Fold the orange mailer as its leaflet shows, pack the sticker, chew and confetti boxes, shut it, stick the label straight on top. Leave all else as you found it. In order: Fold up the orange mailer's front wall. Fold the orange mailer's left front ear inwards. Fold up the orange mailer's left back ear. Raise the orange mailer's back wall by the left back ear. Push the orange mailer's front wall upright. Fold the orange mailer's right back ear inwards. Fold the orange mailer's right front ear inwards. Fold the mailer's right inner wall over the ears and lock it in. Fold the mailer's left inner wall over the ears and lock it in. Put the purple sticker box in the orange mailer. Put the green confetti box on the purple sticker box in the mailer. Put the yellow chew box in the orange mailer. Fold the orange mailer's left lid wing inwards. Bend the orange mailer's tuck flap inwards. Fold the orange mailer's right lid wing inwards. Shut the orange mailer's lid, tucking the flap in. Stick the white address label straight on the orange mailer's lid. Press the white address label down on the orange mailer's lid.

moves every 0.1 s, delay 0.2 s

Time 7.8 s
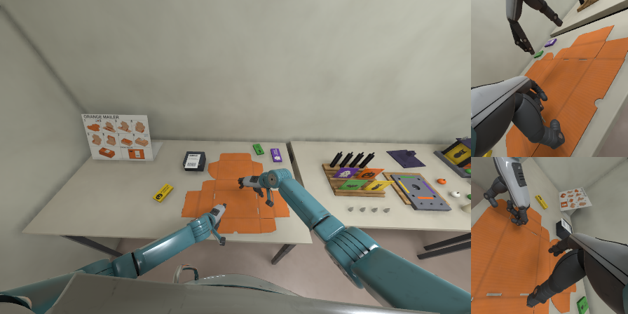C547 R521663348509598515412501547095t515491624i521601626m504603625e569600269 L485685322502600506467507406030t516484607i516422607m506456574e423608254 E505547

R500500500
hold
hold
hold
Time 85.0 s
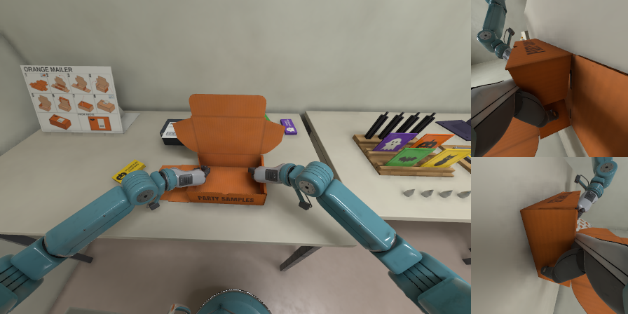C547 R527617340506571570400501507007t516542623i520562623m504565623e596596256 L470615341506553584400501507000t515461624i520448625m505450625e393591253 E505547

L494501501492499501500t499500500i498500500m500499500
L492500501490499501500t498501500i496499500m500498500
Rt502520491 L493497502490499501500t499502500i499498500m500498500
Rt502521491i500494499m500498500 L497496500492499501500t499502500i499498500m500498500
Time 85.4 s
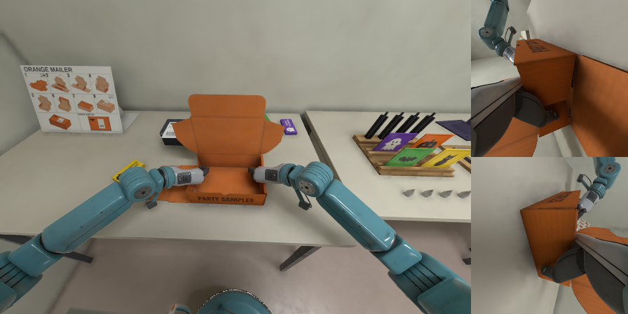C547 R527617340505571570400501507006t516543623i520563623m504565623e596596256 L468614341504560580400500505000t516462624i521447626m505448625e393590254 E505547

R500508498t501515494i500495499m500498500 L503496496494499500500t500505499i499493499m500493500
R500504498t500504499i500498500m500499500 L510495492494499500500t500512499i500486500m500487500
R500501499504498500500t500498500i500499500m500500499 L513493489494500500500t500518499i501485499m499487500
R501500500t500498500i500500499m500501500 L510491491494500500500t500517500i501489500m499488501e507503506
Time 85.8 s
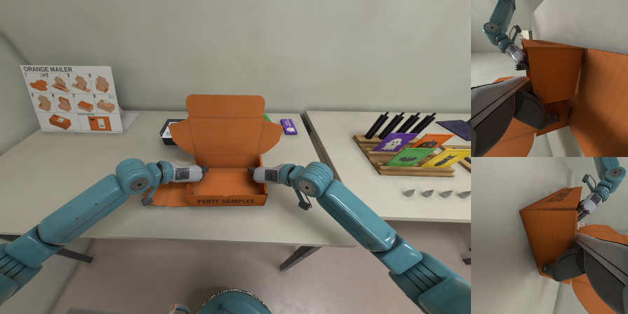C547 R527616339504571570400500505005t516545623i521565624m504566624e597596256 L468613339503568573400500504009t515467624i520442625m505443625e392588257 E505547

R501497498t500498500i500501500m500502500 L504489494493500501500t500507501
R500481492t499498499i500503500m500503500 L497480497487500501500t500499501
R498464486501500501500t500499499i500502500m500502500 L489472499482500500500t500499501i500497500m500496500
R495460486498502501500t499488500i500508501m500508501 L476476502478500500500t500505500i500492500m500491500
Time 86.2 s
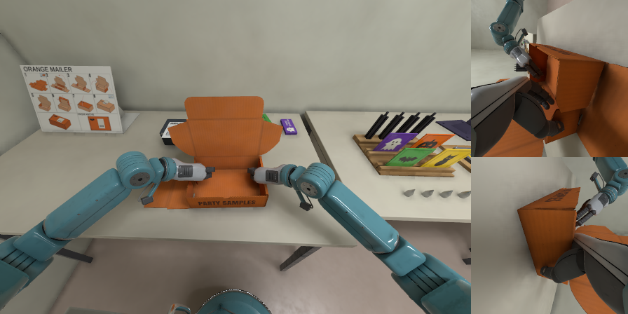C547 R527615338503569572400501504010t517541623i521566623m504568623e597596255 L471608335502576565400500504039t515483624i521429625m504430625e394589260 E505547

R491467489494503501500t499488501i500504501m500503501 L464485505476500499500t500501500i500498500m500497500
R483478496487506503500t499483501i500510501m500508501 L452494509476500498500t500505500i500494500m500494500
R476488502481510504500t500490501i500506501m500504501 L445500510475499498500t500502500i500498500m500498500
R472496506478512505500t500488501i500510501m500509501 L444504511475499498500t500507500i500492500m500492500
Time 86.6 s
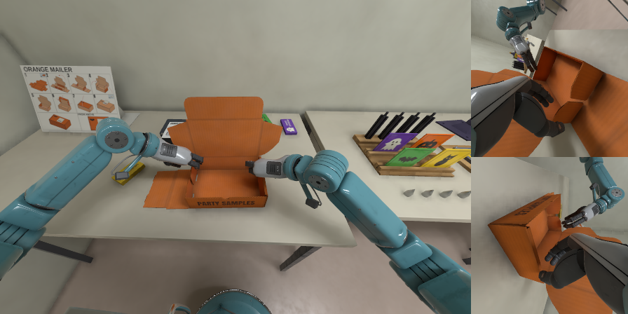C547 R524600333504573568400499507027t516531623i521572624m504573624e597593259 L459600335503593538400502504046t515484625i521424625m504424626e391579269 E505547

R471501507477512505500t500494501i500505501m500505501 L449504511478499498500t500502500i500498500m500498500
R472503507477512505500t500490500i500509500m500509500e467488526 L465503507485499498500t500506500i500494500m500494500
R473504507479511504500t500495500i500504500m500504500e478482525 L481502503492500499500t500510500i500491500m500490500
R479510505483509504500t500491500i500508500m500508500e488484518 L493502501t500515500i500485500m500485500
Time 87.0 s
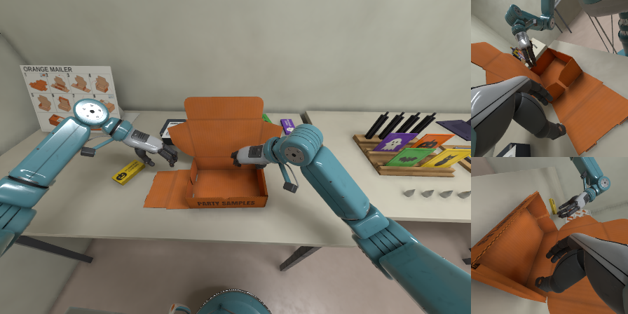C547 R512599334508592539403497525048t515518625i521582626m504582625e582591272 L437601338507600505400507501056t515489625i521418626m504418626e390572274 E505547

R486520504488506503500t500490500i500510500m500510500e495492508 L498501501499500501500t500515499i500486500m500483499
R493533502494503502500i500507500m500507500e499505496 Lt500512498i500488499m500487499
R497542501498501501500i500502500m501502500 Lt500507499i500493499
R500539500t500497500 Lm500497500
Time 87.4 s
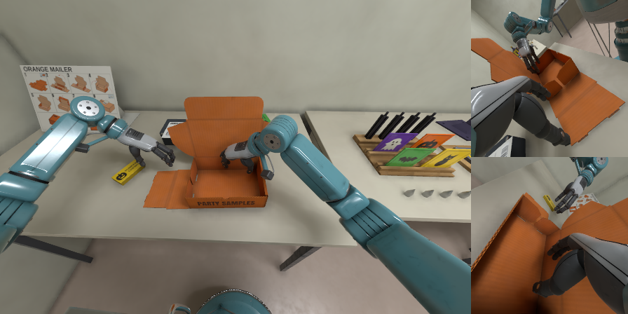C547 R504605335507598517407500537070t515508625i521593626m504592625e575585279 L433601338507600500400507501089t515505624i521401626m504400625e390571276 E505547

R500529500t500496500
R500521500t500497500i500499500m500499500
R500516500
R502515499i501500500
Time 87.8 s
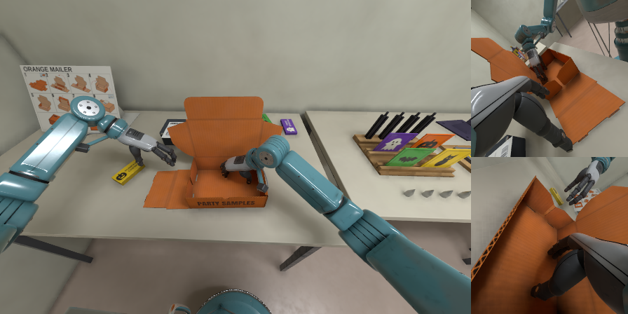C547 R504619335506599516407500537075t515503625i521593626m504593625e575590275 L433601338507600500400507501096t515511624i521396625m504395625e390571276 E505547

hold
hold
hold
Ri502501500
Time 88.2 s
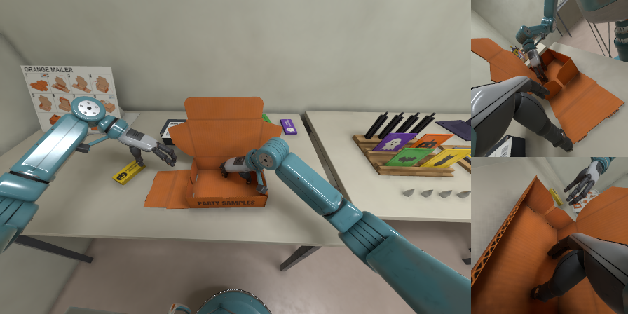C547 R503620336505598517407498537075t514501624i520591626m504592625e575590275 L433602339507600500400507501096t515511624i521396625m504395625e390571276 E505547

hold
Rt502501500 L500500501
L500499501
Ri502501500
hold
Ri503501500
Rt502502501
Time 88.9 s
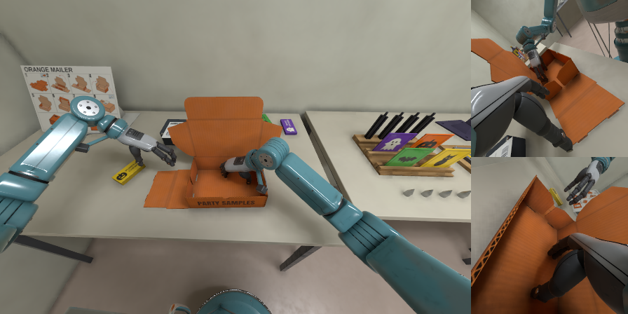C547 R503620336505598517407499538075t515501624i521592625m504592625e575590275 L433601338507600500400507501096t515511624i521396625m504395625e390571276 E505547

Ri503501500 Lm500501500
R502515499 Li498499500m500515500
Lt500501500i496499500m500546484
Ri502502500 Li495499499m501553465
Lt500501499m502540453
Lt500501500m502517466
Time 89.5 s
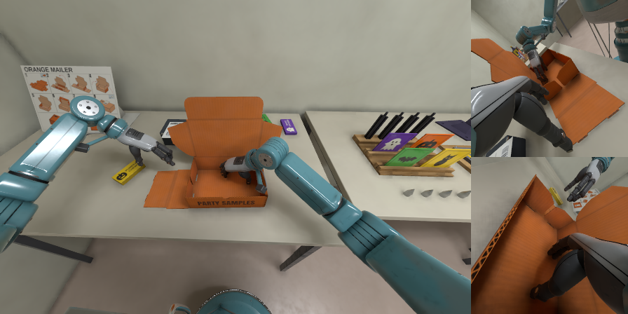C547 R503620336506598517407499538075t515501624i521591625m504592625e575590275 L433601338507600500400507501084t515511623i518396624m504429617e390571276 E505547

hold
Lm500501495
R503515499499500499500t502503500i502502501 Lm500500498
hold
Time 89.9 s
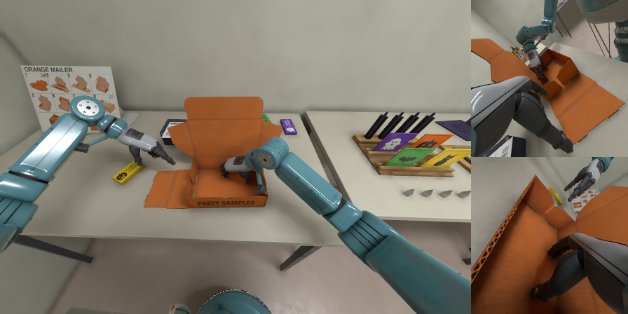C547 R503620336506598517407499538075t515501625i521591625m504592625e575590275 L433601338507600500400507501071t515512623i516395624m506457576e390571276 E505547

hold
R502515499
hold
Ri501502500
L500501501
hold
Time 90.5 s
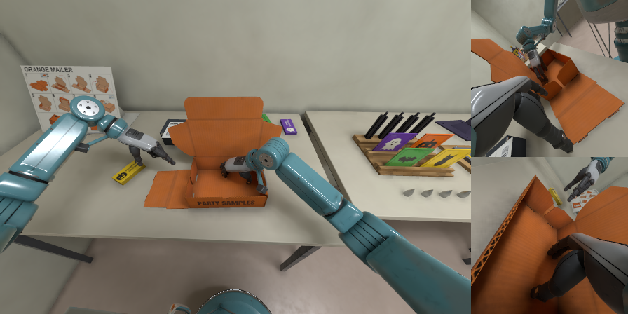C547 R503620336505598517408498538075t515502624i521592626m504592625e575591275 L433601338507600500400507501072t515512623i516395624m506457574e390571276 E505547

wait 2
Ri501502499
hold
Rt502503501 Lt500497501i499502501
Ri501502500 L496510496500498500500t500489502i499512502
L490524488500496500500t500485501i500517498
L488533484500496500500t500487499i500514497
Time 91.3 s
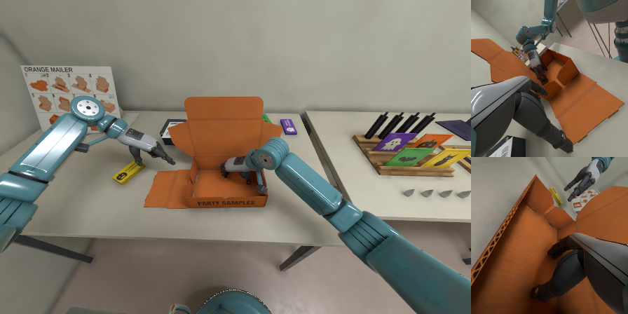C547 R503620336506598517407499538075t515501624i521592625m504592625e575590275 L433601338507600500400507501071t515512623i515395624m506457574e390571276 E505547

L490535487500497500500t500491494i500510489
L495533493t500491489i501510485
L499531498t501490484i500504492
Ri501502501 L502526500t500495491i501503493
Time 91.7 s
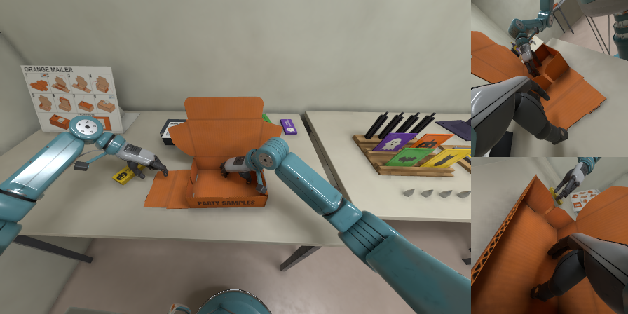C547 R503620336506598517408499538075t515502624i521592625m504592625e575590275 L429613332507600501400507496044t515495623i515415620m506457574e386574267 E505547

L502521501t500497494i500500498
L501513501t499497500i500504499m500500499
Lt500499498i500500499m500500501
Lt500499499m500500501
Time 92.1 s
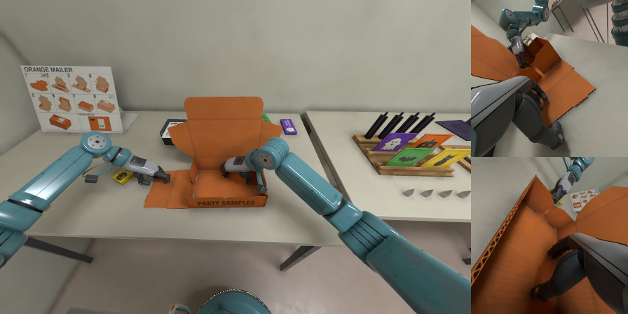C547 R503620336505598517407499538075t515502625i521592626m504592625e575590275 L429624332507600501400507495032t516486609i516421609m506457574e387578265 E505547

Rt501504500i501500500m500499500 L501505502
Rt501507500i500497500m500497500
Rt501510500i500495500 Lm500500499
Rt501509501 L503504501
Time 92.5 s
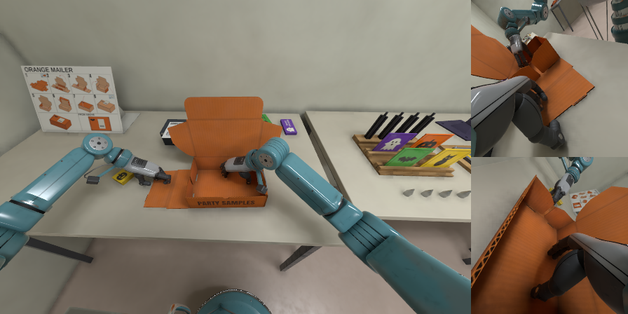C547 R503620336505598517407498538075t515502625i521592626m504592625e575591275 L429624332506600501400506495030t516484607i516422608m506457575e387578265 E505547

Rt501507501i501496500 L507504501
Rt501505501i501497501m500501500 L511505502
Rt501504501 L513505502499500499500
Rt501503500i501499500 L513504501
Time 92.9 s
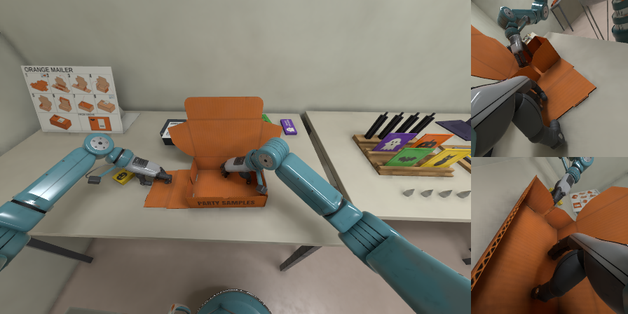C547 R503620336505598517407499538074t514502624i520591625m504589625e575591275 L431624332506600501400506495030t516484607i516421608m506457574e388579266 E505547

Rm500501500
Ri501500500 L509503501499501497500t500496499
L507499501499501495500t499496498
Rt502504501 L508493500500500493500t499495498
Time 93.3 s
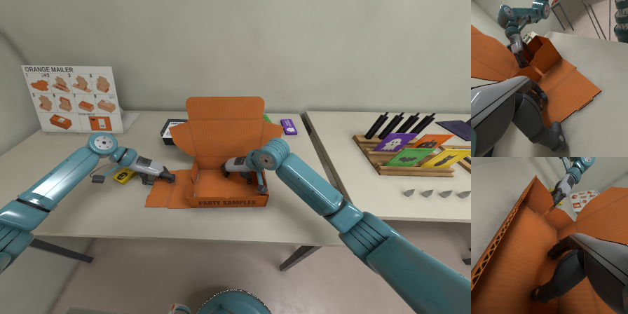C547 R504620336505598517408498538075t513500624i520590625m504590625e575591275 L433624332506600501400506495034t516488608i516421608m506457574e389579266 E505547

L508488500500500491500t499494497
Ri502502500m500501500 L508480501500500491500t498494497
Rt503504501 L511475501500501493500
L518474502
